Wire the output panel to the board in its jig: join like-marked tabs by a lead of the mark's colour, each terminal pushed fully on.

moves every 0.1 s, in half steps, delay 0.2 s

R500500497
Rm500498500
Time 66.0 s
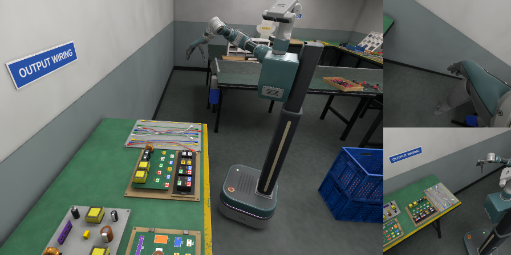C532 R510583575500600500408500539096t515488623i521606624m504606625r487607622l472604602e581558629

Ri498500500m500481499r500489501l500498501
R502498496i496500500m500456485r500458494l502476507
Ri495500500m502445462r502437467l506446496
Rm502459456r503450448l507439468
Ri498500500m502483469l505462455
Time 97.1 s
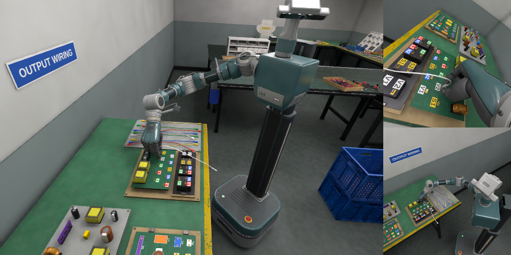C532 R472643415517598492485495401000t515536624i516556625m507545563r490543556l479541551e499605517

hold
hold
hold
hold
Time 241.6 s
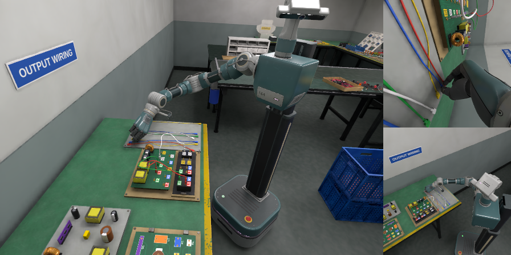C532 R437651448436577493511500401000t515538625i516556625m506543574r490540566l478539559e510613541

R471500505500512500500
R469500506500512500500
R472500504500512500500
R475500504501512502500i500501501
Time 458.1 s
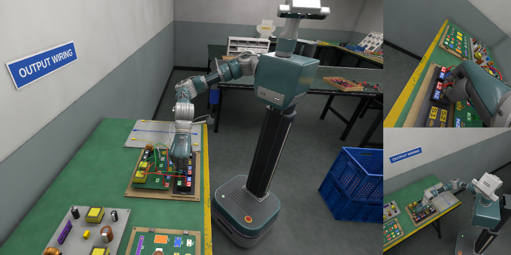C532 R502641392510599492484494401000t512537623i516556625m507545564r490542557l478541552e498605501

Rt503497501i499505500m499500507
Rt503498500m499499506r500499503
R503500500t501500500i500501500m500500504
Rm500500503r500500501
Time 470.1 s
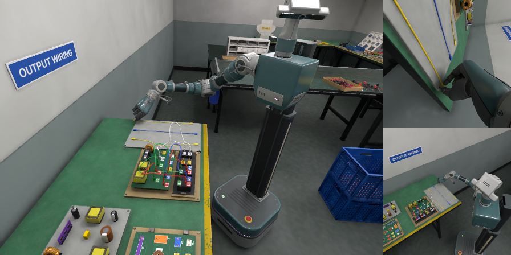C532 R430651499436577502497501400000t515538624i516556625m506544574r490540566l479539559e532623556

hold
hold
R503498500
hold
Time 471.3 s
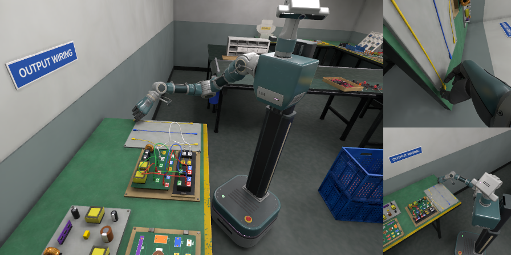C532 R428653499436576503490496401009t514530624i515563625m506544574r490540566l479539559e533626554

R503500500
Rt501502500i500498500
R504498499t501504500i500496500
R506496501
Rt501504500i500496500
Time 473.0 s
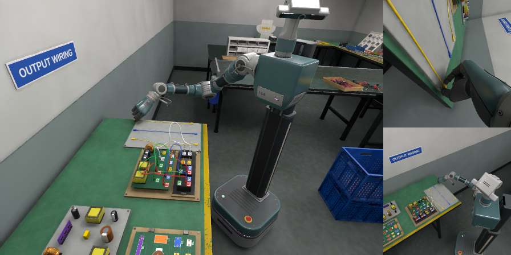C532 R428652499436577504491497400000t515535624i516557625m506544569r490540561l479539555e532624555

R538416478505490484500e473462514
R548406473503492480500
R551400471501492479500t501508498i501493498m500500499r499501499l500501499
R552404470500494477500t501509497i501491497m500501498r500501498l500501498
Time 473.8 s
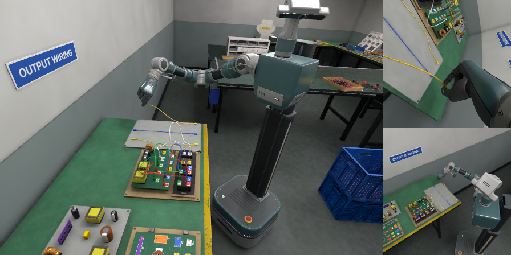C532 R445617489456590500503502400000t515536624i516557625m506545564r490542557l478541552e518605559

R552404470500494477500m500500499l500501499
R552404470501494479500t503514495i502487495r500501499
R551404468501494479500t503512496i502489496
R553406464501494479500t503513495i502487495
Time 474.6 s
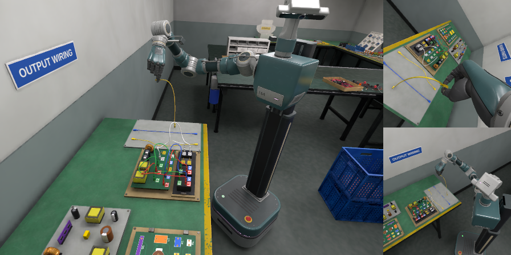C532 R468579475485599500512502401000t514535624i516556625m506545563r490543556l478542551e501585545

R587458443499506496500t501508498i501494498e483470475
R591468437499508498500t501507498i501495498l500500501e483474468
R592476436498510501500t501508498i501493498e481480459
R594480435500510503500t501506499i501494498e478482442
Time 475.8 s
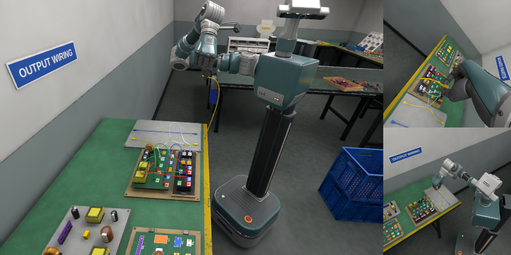C532 R519562430488599501496501400000t514535624i516557625m506544565r490543557l478541552e490565503

R527524398499502496500t501509497i501491497m500500499r500501499l500500499
R522542404498502494500t502511497i502490496
R518566423495502494500t502512496i502488495m500501499r499501498
R513588445494504492500t502513496i502487495
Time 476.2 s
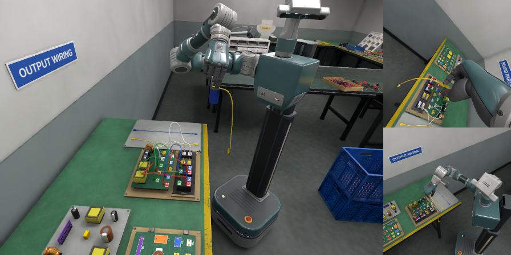C532 R525566408491600502495501400000t514536624i516556625m506544564r490543557l478541552e493566485

R507602469494506492500t502514495m500500499
R503608488494506492500
R499610498494506492500t502512496i502489496e502586539
R489608506494506489500t501507498i501493498e507588548
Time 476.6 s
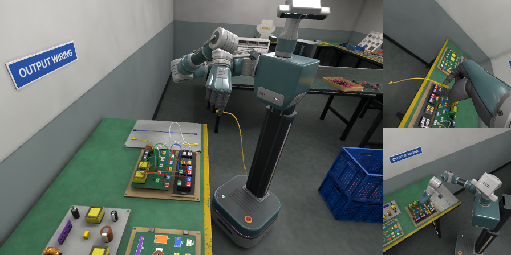C532 R527585397496600498491498400000t514536624i516556625m507545563r489543556l478541551e494580485

R469600512493506485500t502505499i501494498m500500501e507578568
R446590519494504479500r500500501l501500501
R425576528496504478500m500500502r500499501
R414564529497504477500t501507498
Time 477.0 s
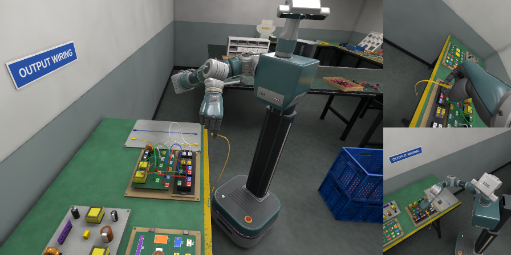C532 R523607399506600494487495401000t515535624i516557625m507545563r489543556l478541551e495596498

R411560529498502478500
R412562527497500480500t500509497i501492497
R420570524497500482500t500510497i501491497m500500499r500501499l500500499
R432574517499500486500t501511496i502489496m500500498
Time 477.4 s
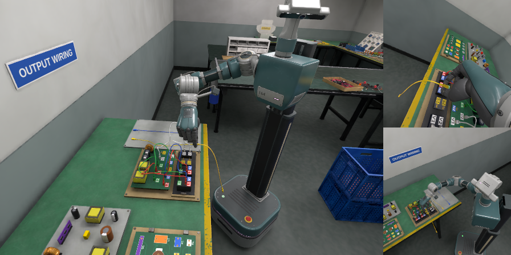C532 R505622405522597492484496401000t515535624i516556625m507545565r490542557l478541552e497602512

R462548509t502513496i502488496
R490518503t502514495i502486495
hold
R504498499t502510497i502491497r500500499
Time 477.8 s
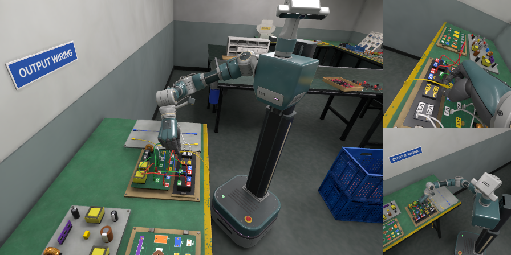C532 R493634408531595491484496401000t514536624i516556625m507545563r490543556l478541551e499606515

Rt502506499i501494498
R496506495m500500501r500500501l501500501
R477526483499500496500
R464538467499500493500m500500502
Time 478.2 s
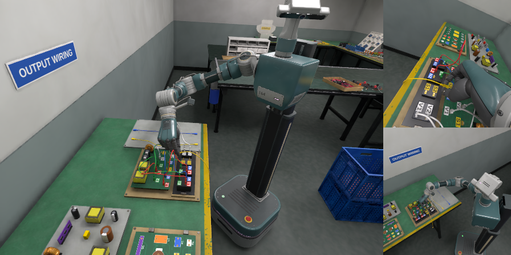C532 R493634408530595491484496401000t514535624i516556625m507545563r490543556l478541551e499606514

R471526456t501508498i501493498r500499501
R487508460t501509497i501491497
R497498477t501511497i501490497m500500499r500500499
Rm500500498l500500499
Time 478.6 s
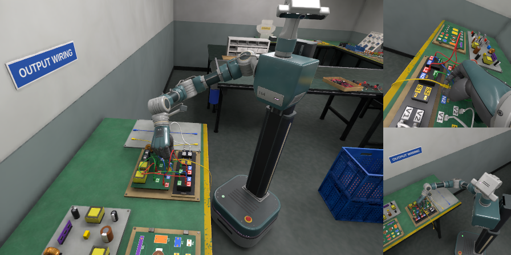C532 R487640401534594491484496401000t515535625i516556625m507545565r490542558l479541552e499608505

Rt501507498i501493498m500500499
Rt501508498
Rm500500501r500500501l500500501
hold
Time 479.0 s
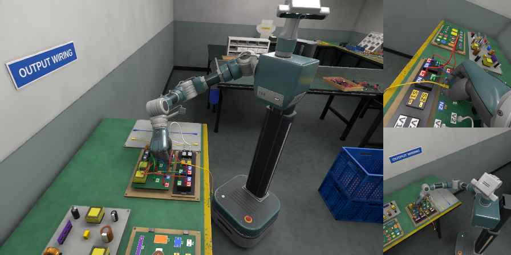C532 R486639399534594491484496401000t514535625i516556626m507545564r490542557l478541551e499608504

hold
hold
hold
hold
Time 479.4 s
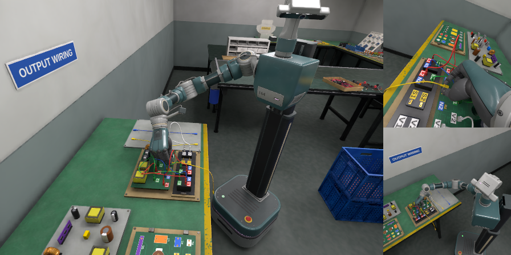C532 R486640399533594491484496401000t514535625i516556626m507545564r490542558l478541552e499608504

R497506500500500490500
R494516499500502480500
R494522499498502478500
R497520500499500483500t502509497i502492497m500500501
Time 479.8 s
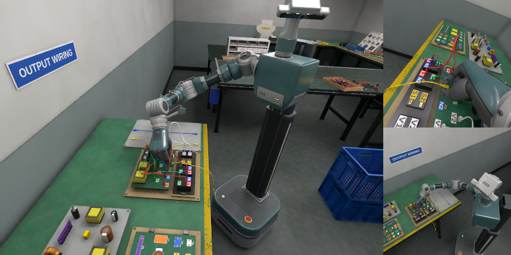C532 R486640399538592491484497401000t514535625i516556626m507545564r490542558l478541552e500609503

R497512500500500490500i501492498
Rl501500500
Rt502510497i501491497m500500499
Rt502511497i502489496r500500499l501500499
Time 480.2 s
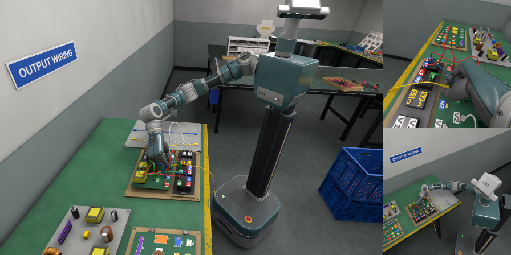C532 R485644399548587490483498401000t514536624i516557626m507545565r490542558l478541552e501610501

Rt501513496i502487495m500500498l500500499
Rt502514496i502486495
Rt501510497i501491497r500501499
Rt502511497
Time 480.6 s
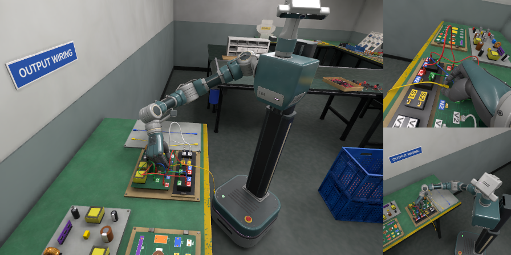C532 R485644399547587490483498401000t514535625i516556626m507545564r490542557l478541552e501610501

R502500499t502508498i501493498
R497504500m500500501r500499501l501500501
R494506499m500500502
R494504499t502510497i502491497
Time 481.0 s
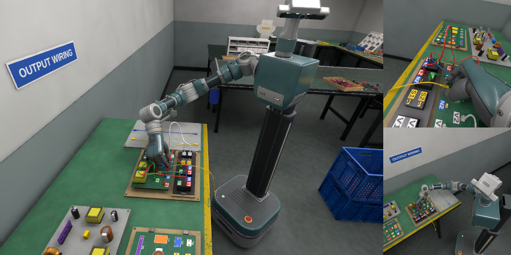C532 R485644399547587490483498401000t514535625i516556626m507545563r490543556l478541551e501610501

R496502501501500502500t502512497i502490497m499500500
R498498501502500509500t502513496i502489496r500501499l500500499
R498496501501500514500t502514496i502487495m500500498
R500494500501500514500t502515495i502486494
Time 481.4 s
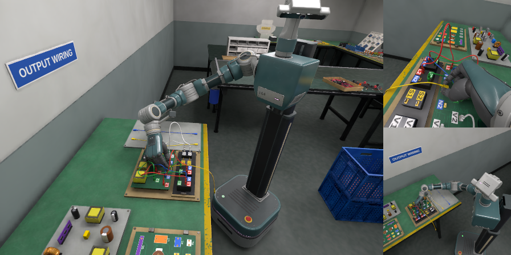C532 R484645399546588490483498401000t514535625i517556626m506545565r490542557l479541552e501610501

R500494500501500514500t502516495i502485494
R500494500501500514500
R500494500501500514500i501486495
R500496500501500514500
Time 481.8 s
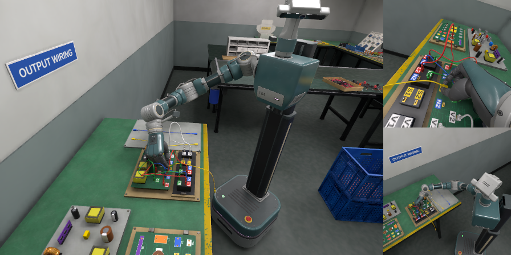C532 R483644399537593491484497401000t514535625i518555626m507545563r490543556l478541551e500609503

R500496500501500514500
R498498501502500516500
R498498501502500516500
R500500500501500514500
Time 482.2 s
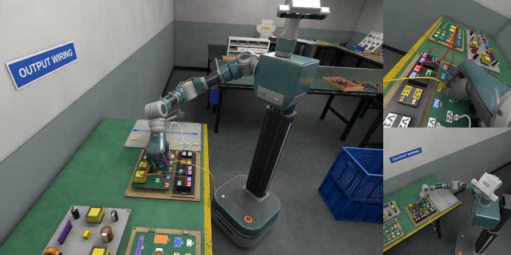C532 R483643399527596492484496401000t515536625i517556626m507545563r490543556l478541551e500608504

R500500500500500513500
R500502503
hold
R500502500
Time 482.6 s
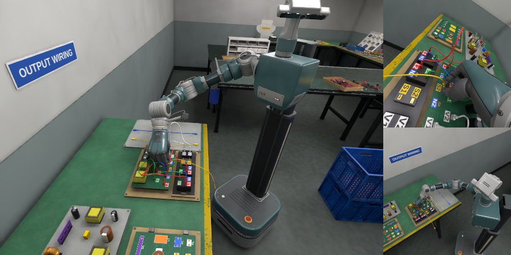C532 R482643399517598492485495401000t515536625i517556626m507545563r490543556l478541551e499608505

R500502500
hold
hold
R498502501t501517494i502484493
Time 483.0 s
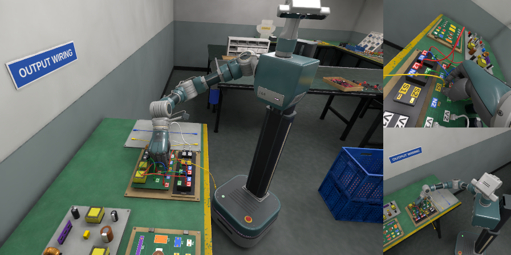C532 R482643399517598492485495401000t515536625i517556626m507545563r490543556l478541551e499608505

R497502502t502518494i503483493
hold
R497502502
R498502501
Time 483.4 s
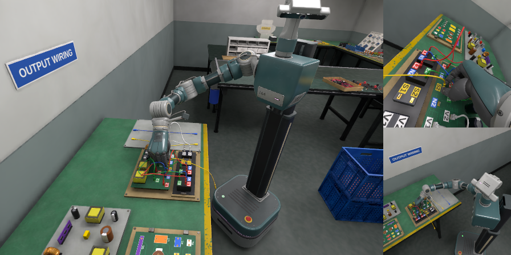C532 R482643399517598492485495401000t515536625i518556626m507545563r490543556l478541551e499608505

R500502500
hold
hold
hold
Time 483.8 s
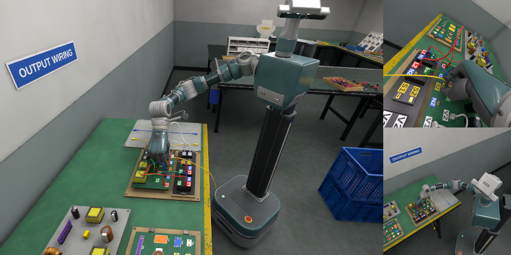C532 R481644400517598492485495401000t516536625i520556626m507545563r490543556l478541551e499608505

hold
R500502500500512500500e496496508
R502502499500524500500
R501504502500518500500
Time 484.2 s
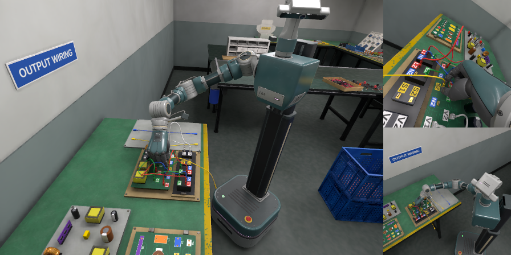C532 R481644399517598492484495401000t516536625i520556626m507545563r490543556l478541551e499607506

R501506502
R500508500501502502500
R500510500t501516495i499484494
hold
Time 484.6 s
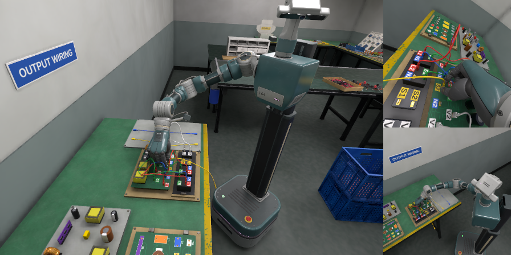C532 R481644399516598490474494404000t515536625i520555626m507545563r490543556l478541551e499607507

hold
hold
hold
hold
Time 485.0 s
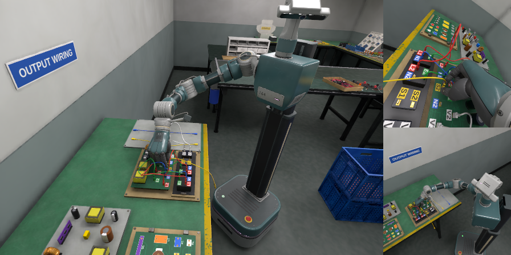C532 R481644399516598490474494404000t515535625i519555626m507545563r490543556l478541551e499607507

hold
hold
R500510500502484499500
R500514500502470499500t502525490i501478490
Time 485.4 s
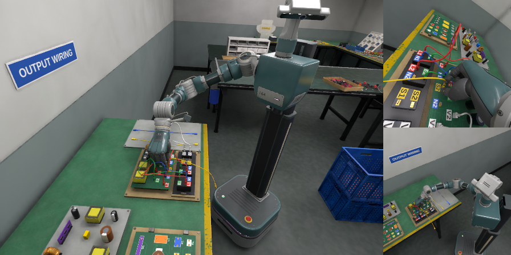C532 R481644399516598490474494404000t515535625i519555626m507545563r490543556l478541551e499607507

R500516500501476502500t503531486i503472485
R501516502501488502500
R501516502t503531486i504471485
hold
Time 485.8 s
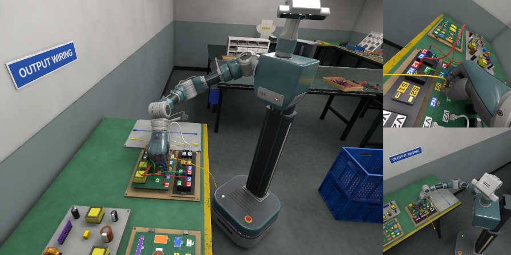C532 R481645399517598492488494401000t515536625i517554626m507545563r490543556l478541551e499607504

hold
R500518503t505537482i507467481
R500520503t505538481i507465480
R501524502i507465479
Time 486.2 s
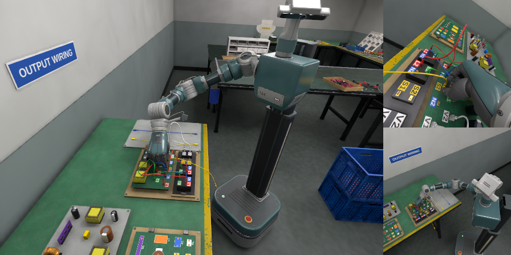C532 R482645399517598493489494401000t515536625i517554626m507545563r490543556l478541551e499607504

R501524502t505538480
hold
hold
R501506502t505537481l500501500
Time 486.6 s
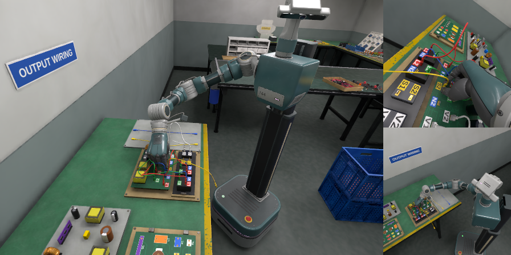C532 R481646399517598492489494401000t515536625i517554626m507545563r490543556l478541551e499608504

R503494500t503529487i505474486m500500502r500499501l500500501
R502494499t501511496i501491496m500500504r500498504l500499503
R503494500t500499499i499504499m500498508r500499506l501498507
Rt500498500i499506500m500499509r500499505l500499504
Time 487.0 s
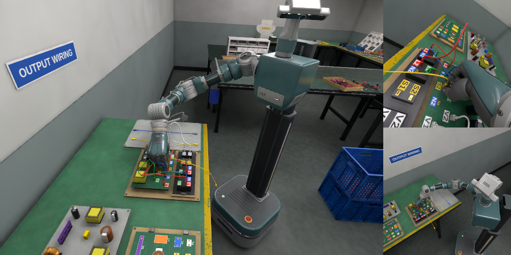C532 R482645399517598493490495401000t515536625i516555626m507545564r490542557l478542552e499607504

Rt500498500i499506500r500499504
Rm500500502r499500504l500500502
Ri499504500m499500501r499500505
Rr500500505
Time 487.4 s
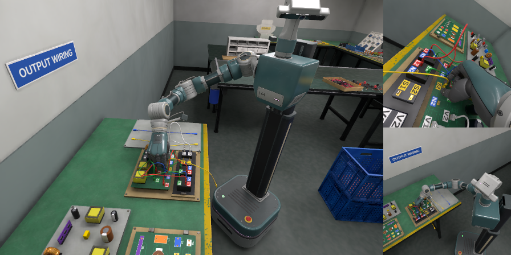C532 R482645399517598493489495401003t515533625i516559625m507543573r490540563l478540556e499607504

R502496499501502502500r500500504l500500501
R502486503501506507500i499503501l500499501
R504482505502510509500
R505488504502506506500r500500499
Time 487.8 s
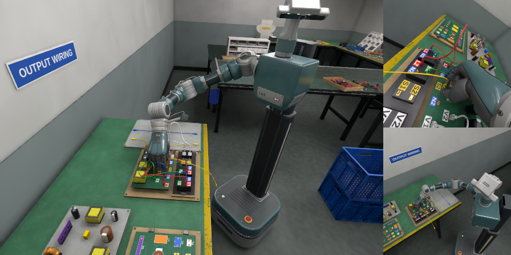C532 R482644399516598493488495401004t515533625i516561625m506543574r490540569l478540559e499607505

Rr500500498l501500500
Ri500500501
Ri500499500r500500498
R503498500
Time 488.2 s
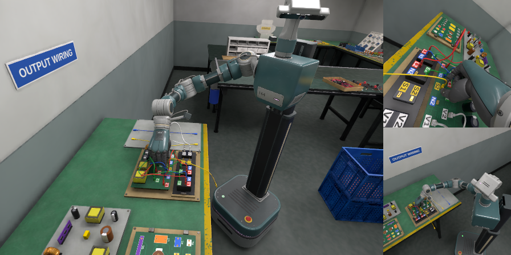C532 R482642400512599494485496401005t515533625i515563626m506543574r490540567l479539559e498606506

Rt500502500i500496500
R503500498498502501500t501506500i501494500
R505502496i501493500
R504502499498500501500t500505500i501493500
R504500499t500505500i500498500
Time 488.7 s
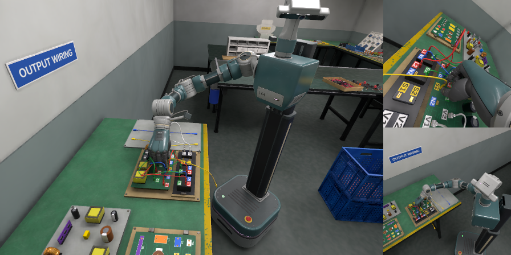C532 R482642400512599493484495401000t515537625i516557626m506543574r490540567l479539559e498606506

Rt500505499i501493498r500500499
Rt501511497i502487496m501500498r500500497l500500498
R503502500t501515495i502485495m501500497
R504504502m500500497r500500497l501500497
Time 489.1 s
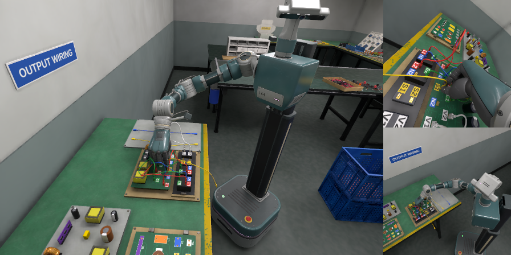C532 R482642399511599492485494401000t515538625i516553626m506543573r490540565l479539558e498606506

R504508502m500500497r500500497
R504510502m500500497r500500497l501501498
R504514502m500500497r500500497l500500498
R504518502
R504522505m500500497r500501497l500500498
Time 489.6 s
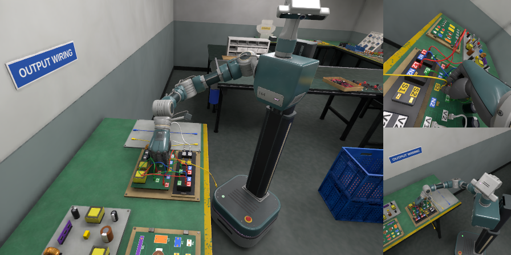C532 R482643399511599492485494401000t514539625i516553626m506543569r490540561l479540555e499606506

R504524505
R502526503m500500497r500501497l500501498
hold
hold
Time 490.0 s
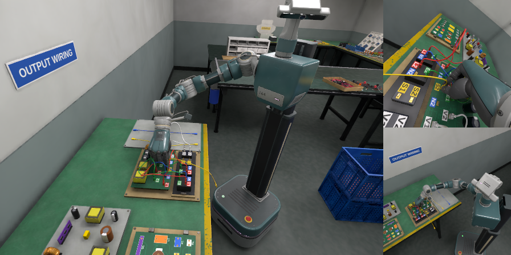C532 R482643400511599491485493401000t515539625i516554626m506543566r490541558l479540553e499607506

Rm500501498r500501499l500501499
hold
R505524504m500501499
R504512502t501510496i502489496m500500502r500500501l500500501
